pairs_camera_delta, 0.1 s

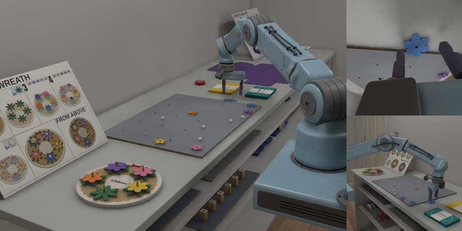R 222 -104 1814, -1 96 29, 98 7 -21, 59. Base. Camera 563, -3 -94 -34

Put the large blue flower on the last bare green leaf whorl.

position x=-5 y=+16 z=-1 rotation rx=-2.4 ry=+0.9 rz=+1.9 | base forward=+0 left=+0 turn_left=+0.0
